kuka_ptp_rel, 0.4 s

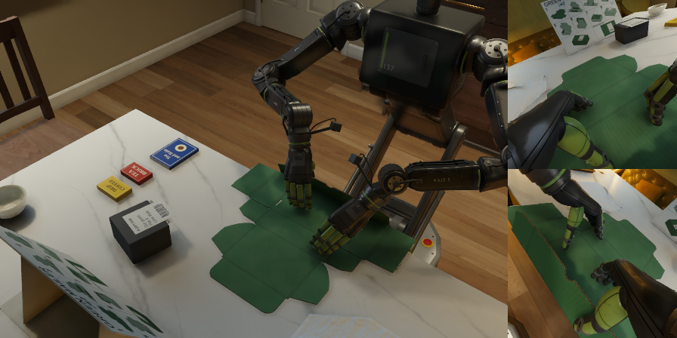R joints 50 32 -59 101 52 -71 35, 479 -55 779, -21 13 -97, 89 44 -13, 78, tips 17 0 124, 21 93 126, 4 93 125, -12 94 122, -28 95 107. L joints 62 35 -80 90 44 -43 63, 568 65 767, 2 -35 -94, -99 15 -8, 96, tips 17 13 123, 21 -102 125, 4 -106 125, -13 -108 121, -28 -104 102. Torso joints 340. Base. Camera 1386 457 1713, -61 -48 -64, -62 78 1

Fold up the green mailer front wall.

R: PTP_REL {A1 0.26, A2 -0.42, A3 -0.24, A4 -0.63, A5 0.11, A6 -0.69, A7 0.00}
R: GRIP(63.3)
R: SET_thumb({thumb_x -2.0, thumb_y 0.0, thumb_z 0.3})
L: GRIP(87.2)
L: SET_thumb({thumb_x -0.9, thumb_y -0.5, thumb_z -0.1})
L: SET_ring({ring_x 0.2, ring_y 1.1, ring_z 0.0})
